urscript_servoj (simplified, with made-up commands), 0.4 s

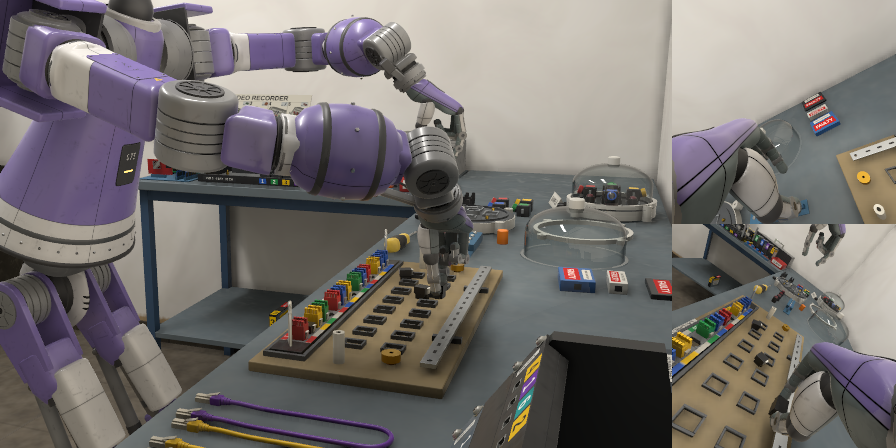R joints 93 21 -81 53 112 -61 -67, 590 -40 72, 1 5 -100, 7 100 5, 8, tips 15 32 124, 15 66 125, 6 44 68, -10 40 61. L joints 118 71 -96 114 60 -71 62, 516 319 220, 0 0 -100, -97 -25 0, 19, tips 15 -23 125, 15 -70 125, 6 -43 74, -10 -40 66. Torso joints 471. Base. Camera 797 -1075 384, -32 92 -21, 94 33 0
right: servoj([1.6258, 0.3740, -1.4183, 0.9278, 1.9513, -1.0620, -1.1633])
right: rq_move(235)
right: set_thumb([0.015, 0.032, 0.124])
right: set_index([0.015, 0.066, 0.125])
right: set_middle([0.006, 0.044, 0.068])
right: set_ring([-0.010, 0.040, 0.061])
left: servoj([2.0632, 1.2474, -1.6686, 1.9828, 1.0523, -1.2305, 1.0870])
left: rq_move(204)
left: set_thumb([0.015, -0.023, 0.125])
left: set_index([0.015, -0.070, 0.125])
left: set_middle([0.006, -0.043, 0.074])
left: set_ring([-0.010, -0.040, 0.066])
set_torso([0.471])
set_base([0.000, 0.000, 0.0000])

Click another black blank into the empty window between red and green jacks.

right: servoj([1.6557, 0.3435, -1.4222, 0.8761, 2.0353, -1.4498, -1.6337])
right: rq_move(255)
right: set_thumb([0.016, 0.045, 0.120])
right: set_index([0.017, 0.053, 0.121])
right: set_middle([0.006, 0.044, 0.065])
right: set_ring([-0.010, 0.041, 0.057])
left: servoj([2.0616, 1.2476, -1.6696, 1.9820, 1.0515, -1.2290, 1.0870])
left: set_thumb([0.015, -0.023, 0.124])
left: set_middle([0.006, -0.044, 0.073])
left: set_ring([-0.010, -0.041, 0.065])
set_base([0.000, 0.000, 0.0001])
